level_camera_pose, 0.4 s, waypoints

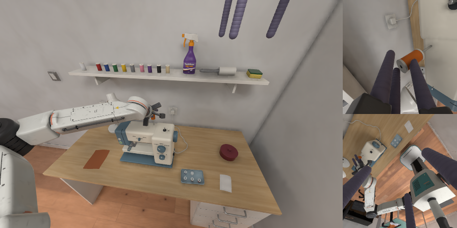R 169 2 340, 0 100 0, 99 0 -14, 116. L -113 406 580, 12 62 78, -9 79 -61, 35. Camera 794, 0 59 81, 100 0 0
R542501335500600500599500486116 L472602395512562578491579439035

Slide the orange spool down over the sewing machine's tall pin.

L472602395512562578491579439032
